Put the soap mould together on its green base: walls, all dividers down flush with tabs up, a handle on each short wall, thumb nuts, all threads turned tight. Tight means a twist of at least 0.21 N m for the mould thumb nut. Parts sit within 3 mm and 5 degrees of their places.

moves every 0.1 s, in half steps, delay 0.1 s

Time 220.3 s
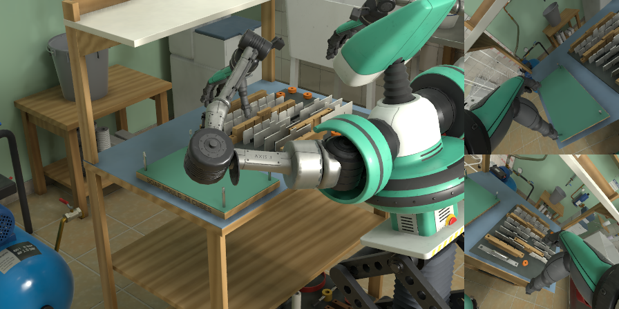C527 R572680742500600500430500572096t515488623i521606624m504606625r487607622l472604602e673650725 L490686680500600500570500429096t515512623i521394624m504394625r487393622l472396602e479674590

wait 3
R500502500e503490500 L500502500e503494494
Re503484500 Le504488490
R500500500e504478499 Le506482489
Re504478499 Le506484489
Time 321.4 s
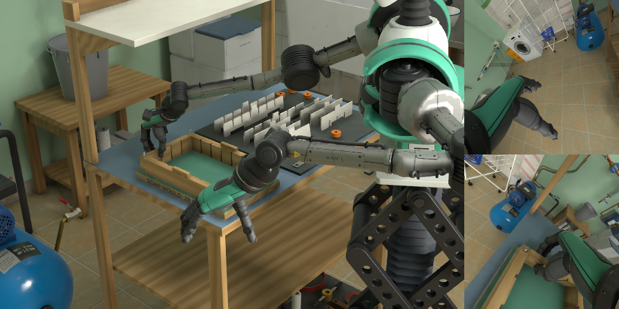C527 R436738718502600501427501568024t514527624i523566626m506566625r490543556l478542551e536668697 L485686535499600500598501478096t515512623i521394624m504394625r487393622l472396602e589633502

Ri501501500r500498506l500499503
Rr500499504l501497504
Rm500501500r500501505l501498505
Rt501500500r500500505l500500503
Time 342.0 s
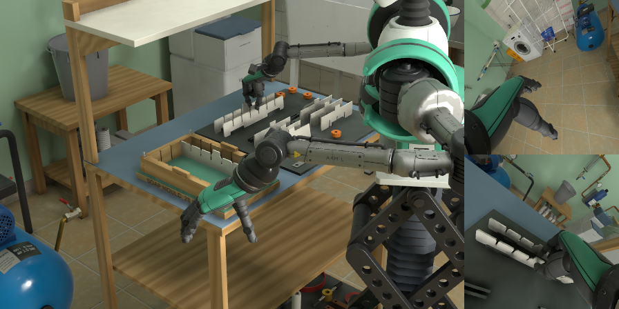C527 R508737794501600501431500572006t515532625i516562626m507544574r490540566l478539559e602671746 L485686535499600500598501478096t515512623i521394624m504394625r487393622l472396602e589633502

hold
R500500500t500506500i500493500
hold
Rt500506499i501492499
Rt500506499i501494499
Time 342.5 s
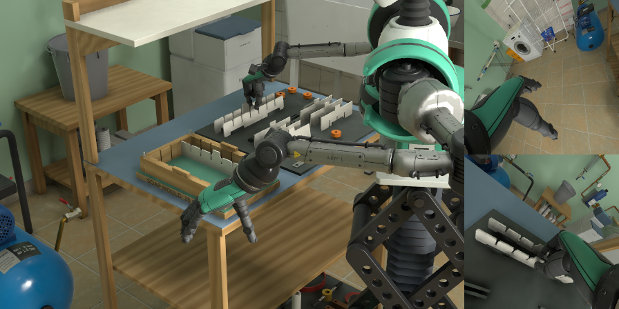C527 R508737794501600501431500572000t515536625i516557626m507544574r490540566l478539559e602671746 L485686535499600500598501478096t515512623i521394624m504394625r487393622l472396602e589633502

R500492500t500505500
R500482500t501502499i501497499
R500468500t501506497i501492497m500500497r500501498l501500498
R500458500r500500497
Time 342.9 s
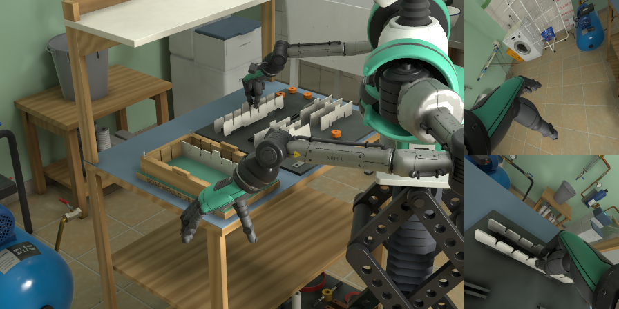C527 R508736794501600501431500572000t515539625i516554626m507544574r490540566l478539559e603671746 L485686535499600500598501478096t515512623i521394624m504394625r487393622l472396602e589633502

R501454499t500508498i501492498m500500497r500500497l501500497
R501462499t501508498m500500497r500500497e506474511
R500474500m500500497r500500497l500500498
Rm500500497r500500497l500500498
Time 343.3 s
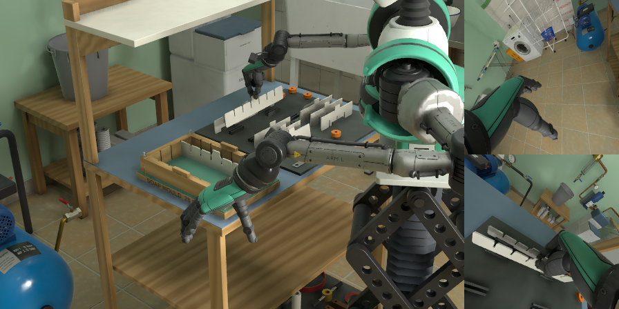C527 R508728794501600501431500572000t515539624i516552626m507544570r490540562l479540556e604666748 L485686535499600500598501478096t515512623i521394624m504394625r487393622l472396602e589633502

hold
Rm500500497r500501498l500501498
hold
R501486499
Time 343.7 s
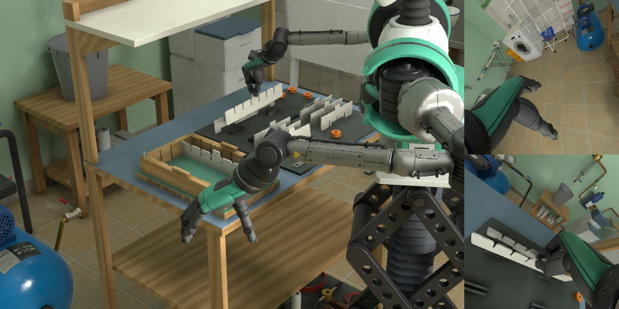C527 R508726794501600501431500572000t515539624i516552626m507544567r490540559l479540554e604665749 L485686535499600500598501478096t515512623i521394624m504394625r487393622l472396602e589633502

R501466499m500501499r500501499l500501499
R497450492500496500500
R491448480500490500500
R489456466500484500500
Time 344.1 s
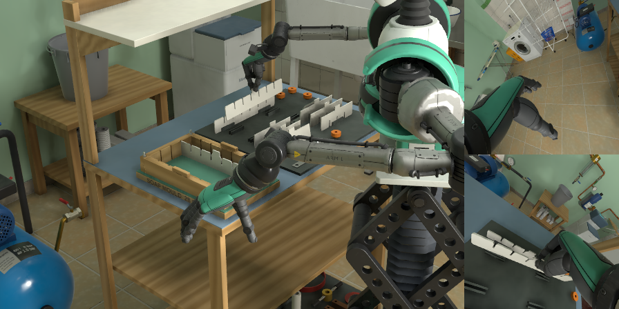C527 R508721794501600501430500572000t515539624i517552626m507545565r490541558l478541552e605662750 L485686535499600500598501478096t515512623i521394624m504394625r487393622l472396602e589633502

R484476453500478500500
R477490441500472503500
R473498428500468503500
R470498419500464503500
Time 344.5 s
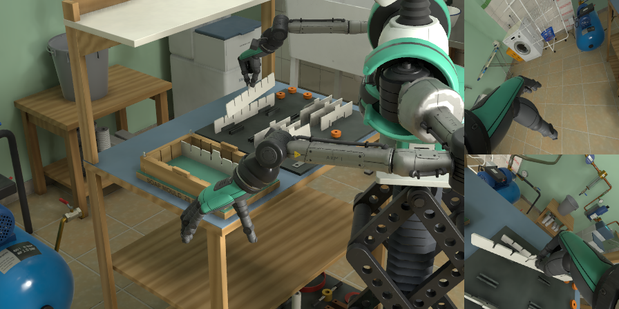C527 R505715785500600502420499561000t515539624i517552626m507545565r490542558l478541552e607659751 L485686535499600500598501478096t515512623i521394624m504394625r487393622l472396602e589633502

R469500415500460503500
R469500415500460503500
R469500415500462503500
R467498417500460503500
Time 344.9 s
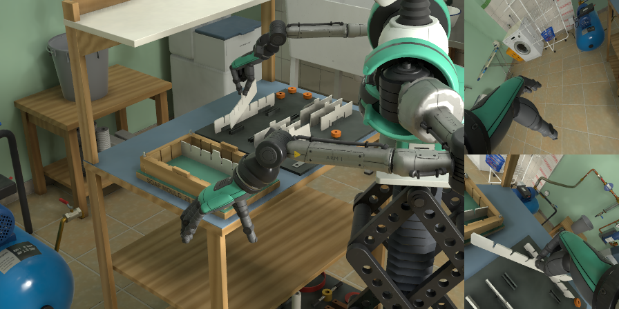C527 R498715767498600502407498537000t515539624i517552626m507545565r490542558l478541552e606661750 L485686535499600500598501478096t515512623i521394624m504394625r487393622l472396602e589633502

R467498417500460503500
R469498418499462504500
R469500415497462503500
R469500415497460503500
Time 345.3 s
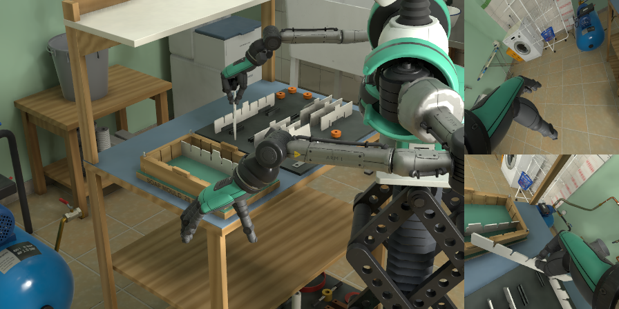C527 R491715750496600501401496510000t515539624i517552626m507545565r490542558l478541552e602666749 L485686535499600500598501478096t515512623i521394624m504394625r487393622l472396602e589633502

R469500415500460503500
R470498417500460503500
R467498417497462503500
R467498417497462503500
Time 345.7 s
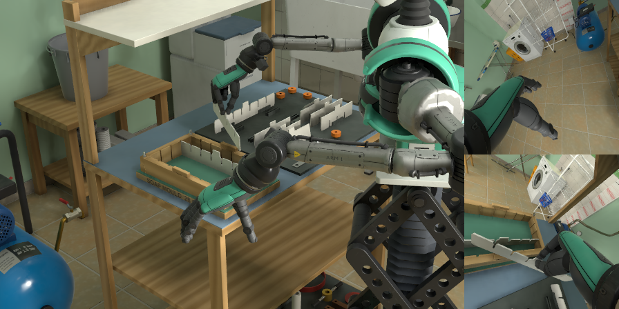C527 R484715732494600500402494481000t515539624i517552626m507545565r490542558l478541552e594671745 L485686535499600499598501478096t515512623i521394624m504394625r487393622l472396602e589633502

R467500417497460503500
R469500418500460503500
R470500419500462503500
R473500428497468503500
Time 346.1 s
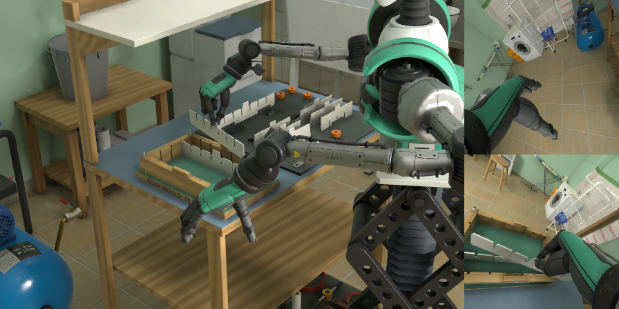C527 R478715715494600497411493455000t515539624i517552626m507545565r490542558l478541552e584676740 L485686535499600499598501478096t515512623i521394624m504394625r487393622l472396602e589633502

R477502441497474503500
R483512458499480501500
R490526473500486500500
R497528486
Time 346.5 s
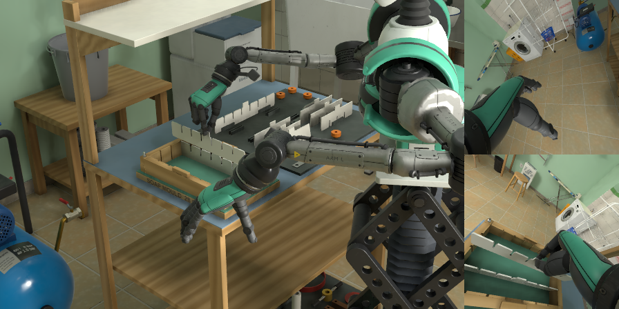C527 R473716702493600494422491438000t515539624i517552626m507545565r490542558l478541552e575679735 L485686535499600500598501478096t515512623i521394624m504394625r487393622l472396602e589633502

R499514496
hold
hold
hold
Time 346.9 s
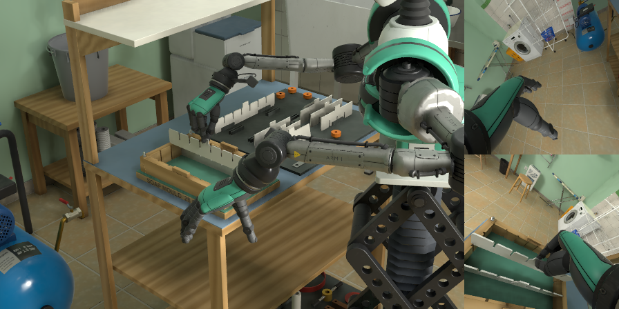C527 R472720700494600494424491436000t515539624i517552626m507545565r490542558l478541552e574680734 L485686535499600500598501478096t515512623i521394624m504394625r487393622l472396602e589633502

R500500500
hold
hold
R500506500500498503500
R500512500
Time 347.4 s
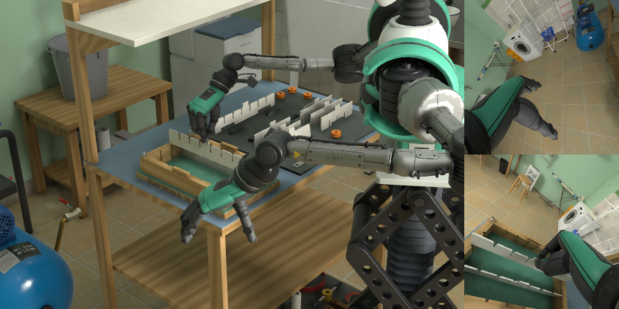C527 R472720700493600494424491436000t515539624i517552626m507545565r490542558l478541552e574680734 L485686535499600500598501478096t515512623i521394624m504394625r487393622l472396602e589633502

R501514501499500501500
R501510501
R500508500
R499508499
